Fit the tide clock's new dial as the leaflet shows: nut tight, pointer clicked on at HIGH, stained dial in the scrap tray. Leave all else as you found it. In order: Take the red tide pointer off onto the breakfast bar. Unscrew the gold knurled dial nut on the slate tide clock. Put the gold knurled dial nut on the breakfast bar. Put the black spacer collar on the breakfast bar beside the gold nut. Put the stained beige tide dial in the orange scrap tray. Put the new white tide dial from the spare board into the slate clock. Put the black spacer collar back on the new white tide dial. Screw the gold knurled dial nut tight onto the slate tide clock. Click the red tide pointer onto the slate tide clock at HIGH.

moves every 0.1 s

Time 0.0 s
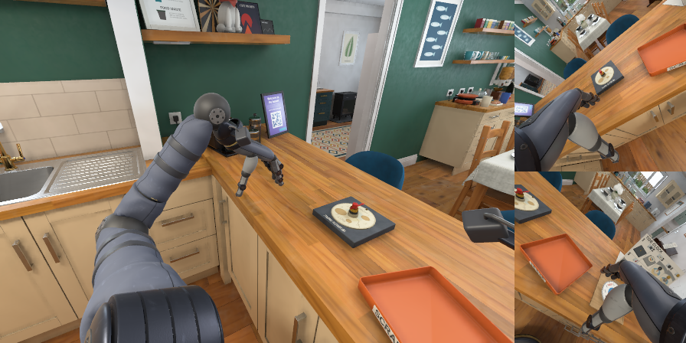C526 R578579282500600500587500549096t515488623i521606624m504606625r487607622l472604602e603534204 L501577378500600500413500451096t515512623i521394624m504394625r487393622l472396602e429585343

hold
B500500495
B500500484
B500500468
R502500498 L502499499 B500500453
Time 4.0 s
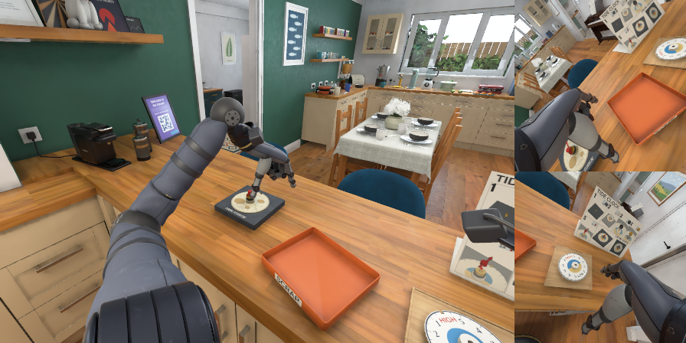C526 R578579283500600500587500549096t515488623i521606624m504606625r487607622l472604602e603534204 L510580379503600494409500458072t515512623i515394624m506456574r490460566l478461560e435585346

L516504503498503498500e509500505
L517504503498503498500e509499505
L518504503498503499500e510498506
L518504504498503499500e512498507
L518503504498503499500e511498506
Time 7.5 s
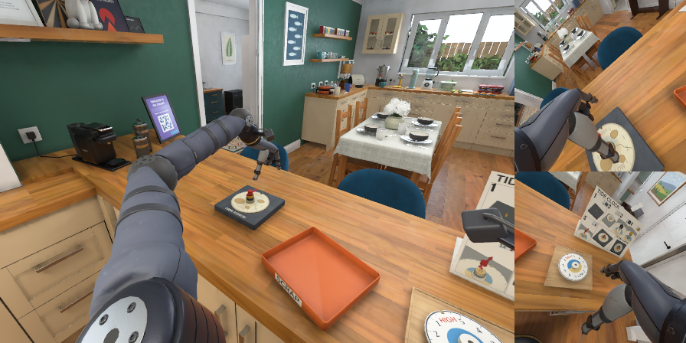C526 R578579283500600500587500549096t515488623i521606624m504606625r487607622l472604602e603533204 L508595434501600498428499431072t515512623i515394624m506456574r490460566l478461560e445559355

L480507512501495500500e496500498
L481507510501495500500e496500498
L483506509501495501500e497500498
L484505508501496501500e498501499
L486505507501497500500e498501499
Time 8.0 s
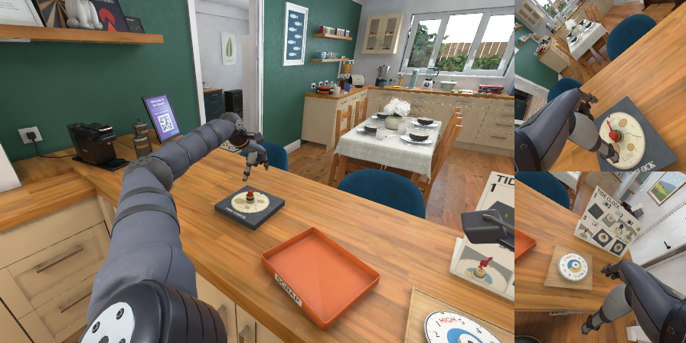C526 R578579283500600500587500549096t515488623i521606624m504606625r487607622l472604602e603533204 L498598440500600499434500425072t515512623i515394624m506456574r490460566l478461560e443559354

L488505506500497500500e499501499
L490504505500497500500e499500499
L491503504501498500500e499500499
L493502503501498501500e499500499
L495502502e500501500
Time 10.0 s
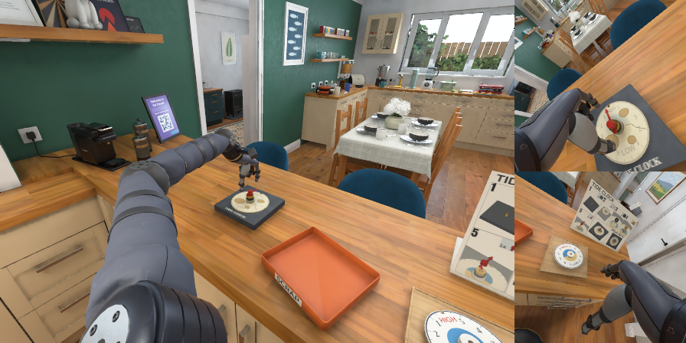C526 R575579264500600501587500549096t515488623i521606624m504606625r487607622l472604602e605531190 L492611442500600500438500421046t515496625i515413625m506456574r490460566l478461560e441561353

R495499468e499492473 Lt500489500i500511500
R496500479 Lt500490500i500505500
R498501491 Lt500501500i500501500
R500500498 Lt501490499i501513498m500500499r500500499l501500499
Lt500499500i500502500m501500500r500499500l501500500
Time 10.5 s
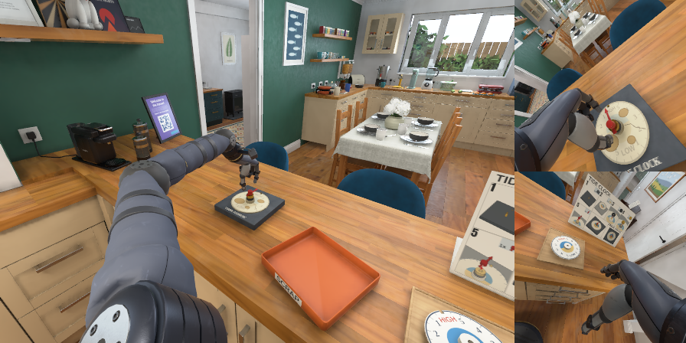C526 R574579254500600500587500549096t515488623i521606624m504606625r487607622l472604602e605530181 L492611443500600500438500421030t515485625i516425625m506456574r490460566l479461560e441561353

Lt500497500i500502500m500500501r500500501
Li499495501m500500501r500500501
hold
hold
L500505500t500495500i500505500
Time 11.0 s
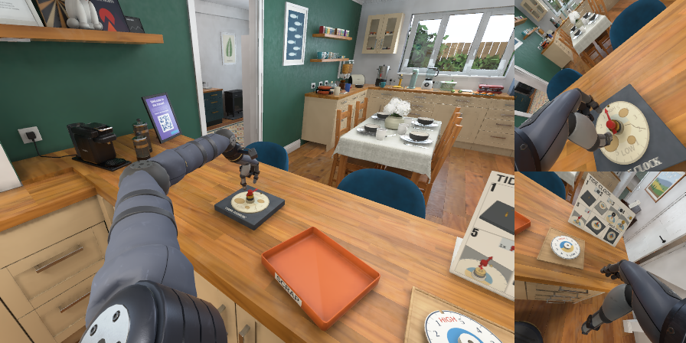C526 R574579254500600500587500549096t515488623i521606624m504606625r487607622l472604602e605530181 L492611443500600500438500421027t515482625i515424626m506457575r490460566l479461560e441561353

L500510499t500494500
L500511499t500494500i500506500
L500511500t500495500i500506500
L500510500t500495500i500506500
L500509500t499495500i500506500
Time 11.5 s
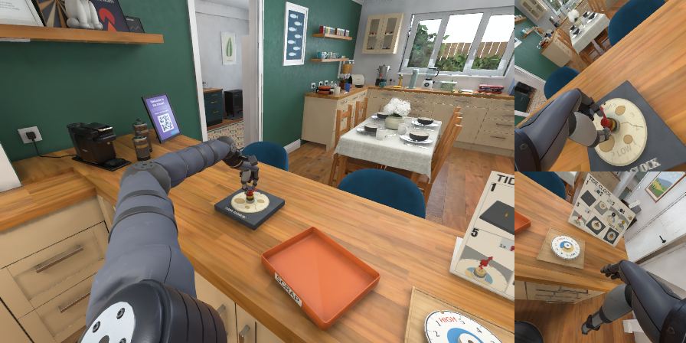C526 R574579254500600500587500549096t515488623i521606624m504606625r487607622l472604602e605530181 L492617442500600500438500421013t516473625i515434626m506457575r490460566l479461560e442562353

L500505500t499495500i500506500
Lt499495500i500506500
Lt500495500i501506500
Lt500495500i500502500
Lt501496499i501506498m500500499
Lt501491497i502511496m500500498r500500498l500500498
Lt502486495i503516494m500500497r500500497l500500497
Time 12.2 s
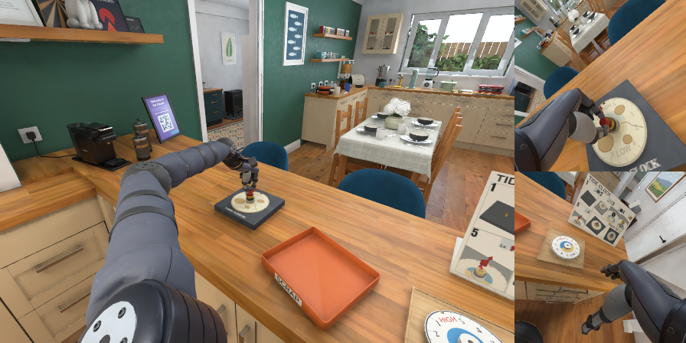C526 R574579254500600500587500549096t515488623i521606624m504606625r487607622l472604602e605530181 L492618443500600500438500421005t515468625i516440626m506456574r490460566l479461559e442562354

Lt502485495i503516494m500500497r500500497
Lm500500497r500500497l501500497
Li502515495m500500497r500500497
Lm500500497r500500497l501499498
L500498499m500500497r500500497l500500498
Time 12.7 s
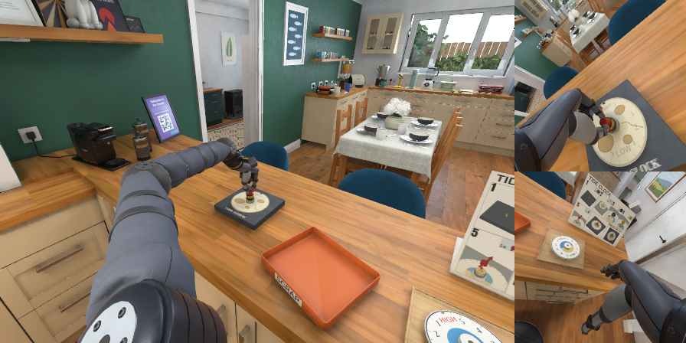C526 R574579254500600500587500549096t515488623i521606624m504606625r487607622l472604602e605530181 L492618443500600500438500421004t515467624i517440626m506456569r490460561l479461555e442562353

L500497499
L500495499m500500497r500499497l500500498
L500494499
Lm500500497l500499498
hold
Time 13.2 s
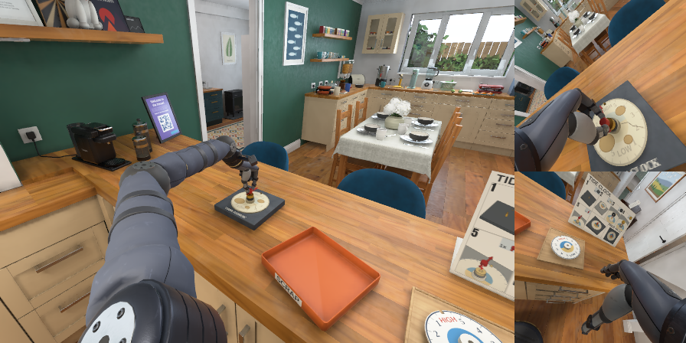C526 R574579254500600500587500549096t515488623i521606624m504606625r487607622l472604602e605530181 L492616442500600500438500421004t515467624i517440626m507456565r490459557l479460552e442562353

L500500500t502487496m500499498r499499499l500499499
hold
hold
Lr500498499l500499500
Lt502490497i501512496r500499499
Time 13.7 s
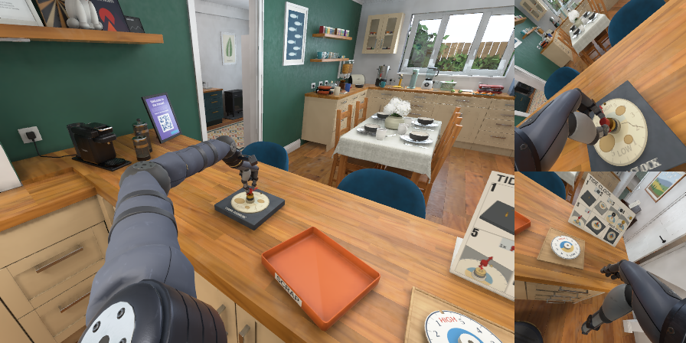C526 R574579254500600500587500549096t515488623i521606624m504606625r487607622l472604602e605530181 L492616442500600500438500421005t515467624i517440626m507455563r490458556l478459551e442562353

L500501499t500497499i500504499r500501500
L500502499t500501500i500499500l500501500
Lt500502500i500498500
Lt500503500i500497500
L500500500t500504500i500496500
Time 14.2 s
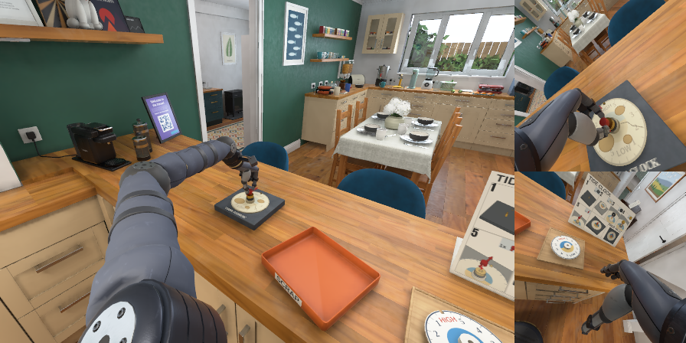C526 R574579254500600500587500549096t515488623i521606624m504606625r487607622l472604602e605530181 L492617442500600500438500421009t515470624i516437626m507455563r490459556l478459551e441562353

Lt500506500i500492500m500501505r500501502l500500503
Li499494499m500501506r500501506l501501503
Li499497499m500500506r500501505l501501506
Lt500494500i499506500m500500507r500500507l501501506
L500501500t500494500i500504500
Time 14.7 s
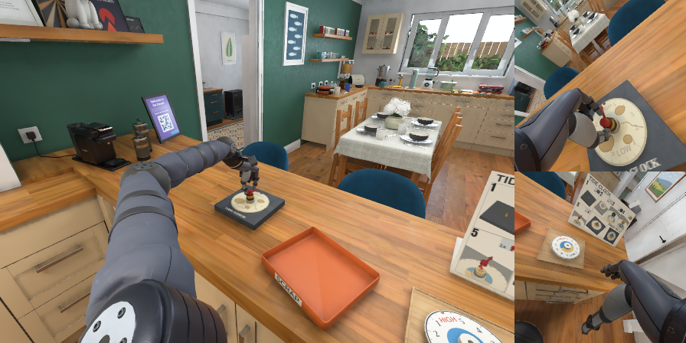C526 R574579254500600500587500549096t515488623i521606624m504606625r487607622l472604602e605530181 L492617442500600500438500421015t515474624i515432626m507456571r490460563l478461557e442562353

L500502500t500494500i500505500
Lt500496500i500506500
Lt500496500i500505500
Lt500496500i501506500
Lt500497499i501504499
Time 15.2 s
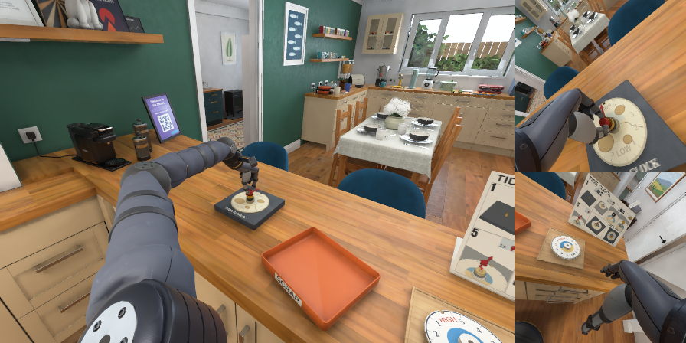C526 R574579254500600500587500549096t515488623i521606624m504606625r487607622l472604602e605530181 L492618442500600500438500421006t515468625i515438626m507456574r490460566l479461559e442562354

Lt501492497i502509497m500500498r500499498l500500498
Lt501487495i502513495m500500497r500500497l501500497
L500499500m500500497r500500497
L500491499t501487496m500500497r500500497l501499497
L499484498m500500497r500500497
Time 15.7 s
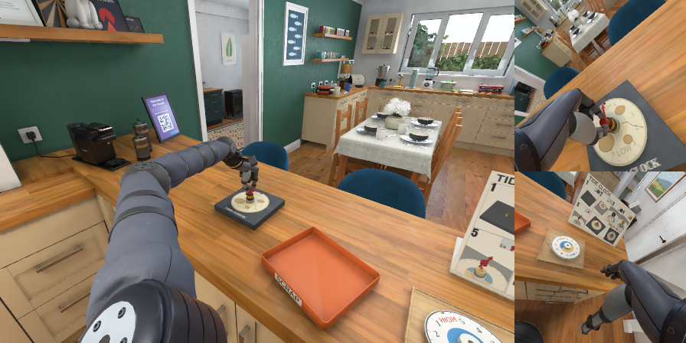C526 R574579254500600500587500549096t515488623i521606624m504606625r487607622l472604602e605530181 L492616442500600500438500421004t515467624i516440625m507456570r490460562l479460556e441562353

L494487489t502487496m500500497r500500497l500500498
L488494479m500500497r500500497l500500498
L481503470
L477510463m500500497r500499497l500499498
L477513460
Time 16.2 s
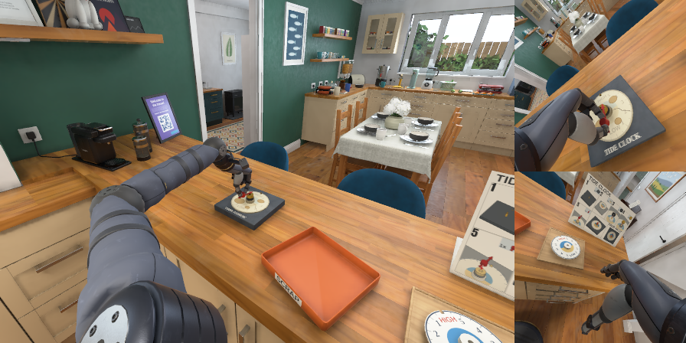C526 R574579254500600500587500549096t515488623i521606624m504606625r487607622l472604602e605530181 L485615430500600501438501421004t515467624i516440625m507456566r490460558l479460553e427573344

L477514460m500500497l500499498
L477514460
L478515462m500499498r500498499l500499499
L484522471
L490528482
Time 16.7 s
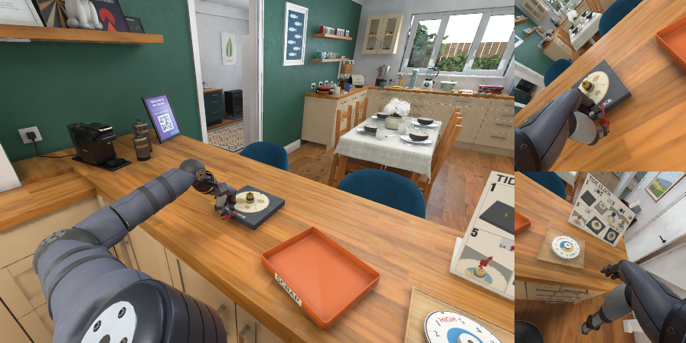C526 R574579254500600500587500549096t515488623i521606624m504606625r487607622l472604602e606530181 L473624410500600501438501421005t515467624i516440625m507455562r490457556l478458551e412584327

L495525492
L499519498
L500515500
L500511500
L500506499
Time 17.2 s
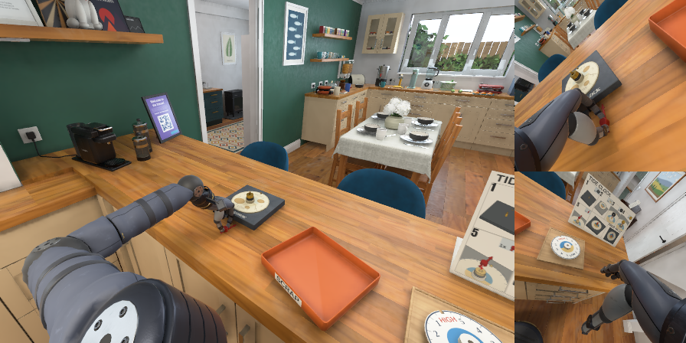C526 R574579254500600500587500549096t515488623i521606624m504606625r487607622l472604602e605530181 L471634408500600500438500421005t515467624i516440625m507455562r490457556l478458551e410586324

hold
hold
L500499500t502490497i501509497
Lt500497499i500503499
Lt500501500i500499500
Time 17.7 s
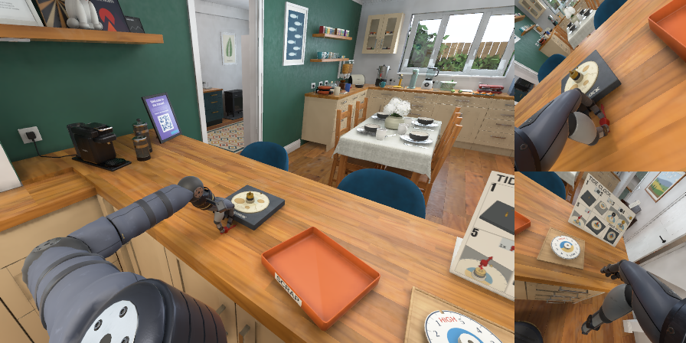C526 R574579254500600500587500549096t515488623i521606624m504606625r487607622l472604602e605530181 L471634408500600500438500421005t515467624i516439625m507455562r490457556l478458551e410586324

Lt500502500i500498500
Lt500503500i500497500
Lt500504500i500496500
Lt500510500i500489500m500501505r500500503l500502504
Lt500509500m500501506r500501504l500501503
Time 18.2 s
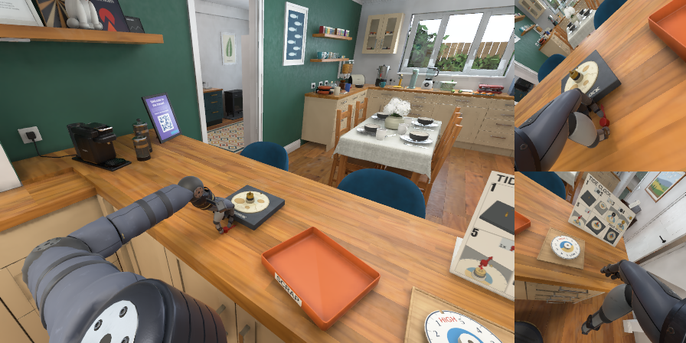C526 R574579254500600500587500549096t515488623i521606624m504606625r487607622l472604602e605530181 L471634408500600500438500421015t515474624i516432626m507455564r490457557l478459552e410586324

Lm499500506r500502507l501502505
Lm499500506r500501504l500500503
L501494500t500507500i499494500m500501505r499499503l500500503e501502500
L501484501t500508500i499493500m500501504r500500502l500500502e501499502
L504476508r500500502e505494510
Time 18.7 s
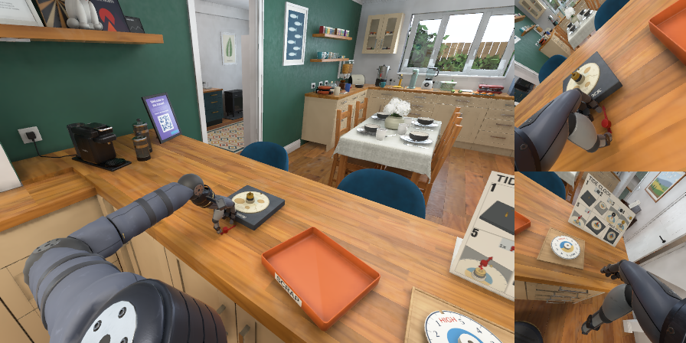C526 R574579254500600500587500549096t515488623i521606624m504606625r487607622l472604602e605530181 L472631408500600500438500421030t515484624i515422625m506457573r490458564l478460557e411586324

L511471519l500500501e512490520
L517471528r500501501l500500501
L520474533
L522478536r500501501
L523482538l501501501
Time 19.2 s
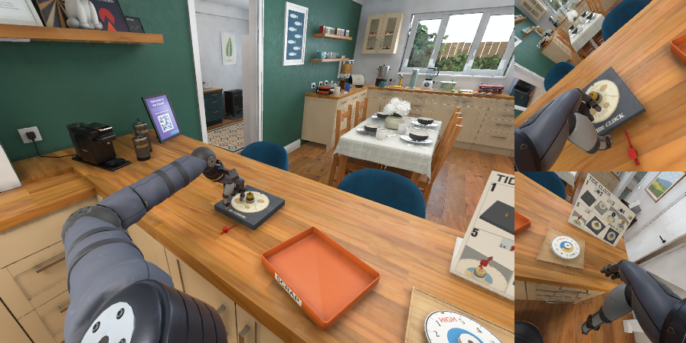C526 R574579254500600500587500549096t515488623i521606624m504606625r487607622l472604602e605530181 L481617423500600499438500422034t515487624i515419625m506457574r490460565l478460559e421576339

L523488538
L522494537
L518497531
L513498523
L507499513
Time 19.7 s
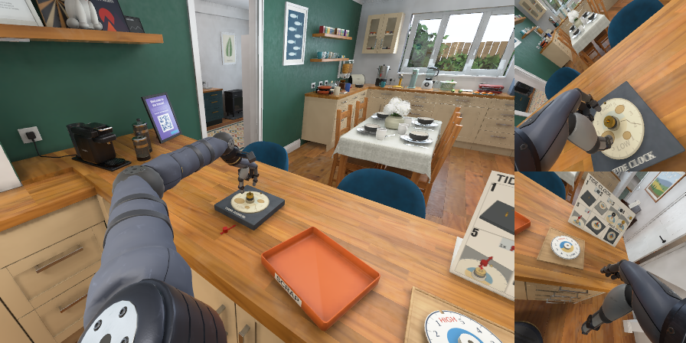C526 R574579254500600500587500549096t515488623i521606624m504606625r487607622l472604602e605530181 L492613441500600499438500422034t515487624i515419625m506457574r490460566l479461560e440563352

L502500505
L499500501501500500500
hold
hold
hold
hold
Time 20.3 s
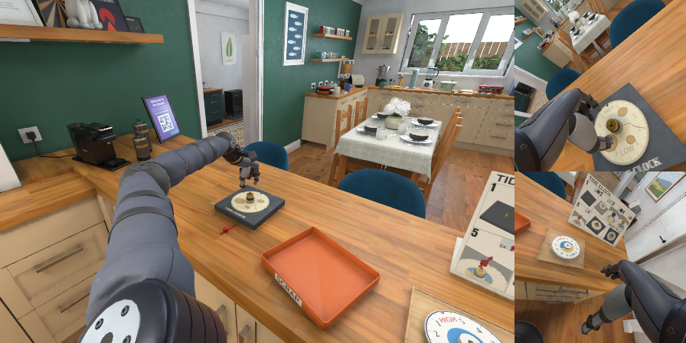C526 R574579254500600500587500549096t515488623i521606624m504606625r487607622l472604602e605530181 L492613443500600500438500422034t515487624i515419625m506457574r490460566l479461560e441562353

hold
L500506499t500495500i500505500
L501512499
L501515500t500495500i500505500
L501514501t500496500i500505500
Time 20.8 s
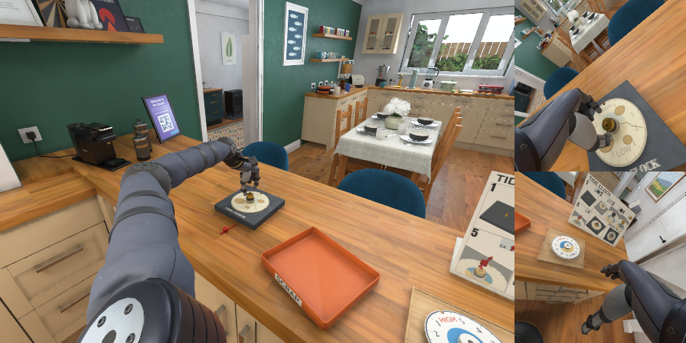C526 R574579254500600500587500549096t515488623i521606624m504606625r487607622l472604602e605530181 L493618442500600500438500422027t515482624i515425625m506457574r490460566l479461560e442562354

L500514500t500497500i500506500
L500512499t500497500i500506500
L500506499t500497500i500506500
Lt500496500i500506500
L500500500t500496500i500506500
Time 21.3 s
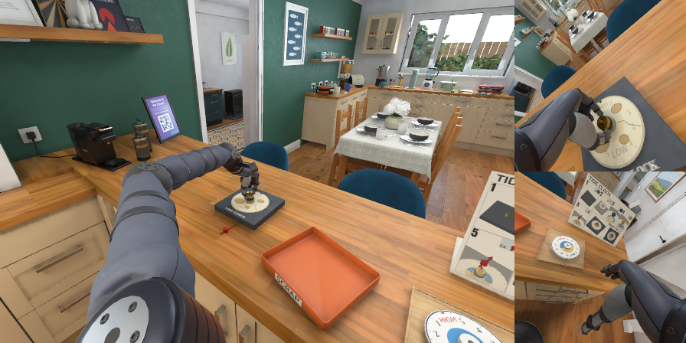C526 R574579254500600500587500549096t515488623i521606624m504606625r487607622l472604602e605530181 L493622442500600500438500422017t515477624i515433626m506457574r490460566l479461560e442562354

Lt500496500i500506500
Lt500496500i500502499
Lt500496500i500501499
Lt500499500i501504499
Lt500493498i502512497m500500499r500500499l500500499
Lt501485496i503520494m500500497r500500497l500500497
Lt502480494i504523492l501500497
